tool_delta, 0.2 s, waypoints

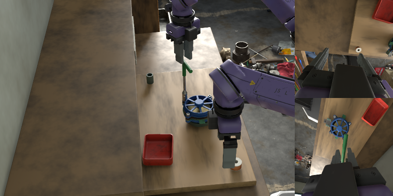R 60 737 1132, 0 100 0, -80 0 -59, 24. L 140 776 764, 0 100 0, 2 0 100, 94. Base. Camera 982, -5 62 78, 100 7 0

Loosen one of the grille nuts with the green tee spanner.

R500500500500500617500 L501500501500500500500 B500500500
